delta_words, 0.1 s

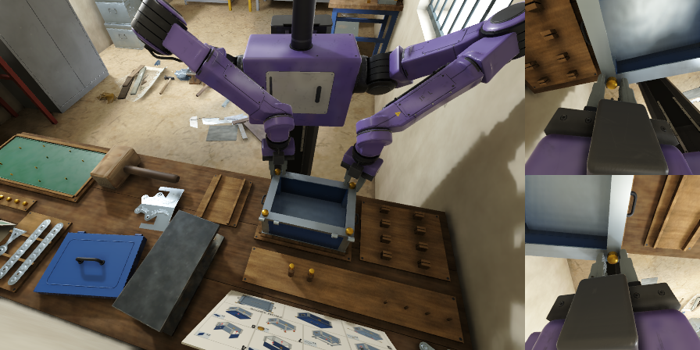R 22 629 519, 0 100 0, -100 0 -1, 27. L 253 629 455, 0 100 0, -77 0 63, 28. Base. Camera 765, -3 78 62, 100 4 0

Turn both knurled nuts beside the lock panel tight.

R right 0 ccw 36 L up 1 ccw 36 B500500500
